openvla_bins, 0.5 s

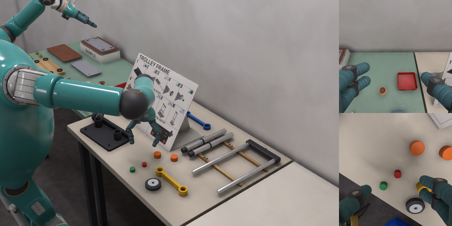R -101 110 1680, -3 94 34, 99 6 -8, 72, tips 0 -45 146, 12 44 147, -12 44 146. L -376 -425 2023, 65 32 69, 55 43 -71, 76, tips 0 47 146, 12 -46 147, -12 -46 147. Base. Camera 1823, -1 -86 -52

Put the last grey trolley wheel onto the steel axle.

147 176 49 121 188 164 146 128 128 128 128 128 128 128 128 128 128 128 128 128 128 128 155 128 128 128 128 128 128 128 128 128 128 128 128
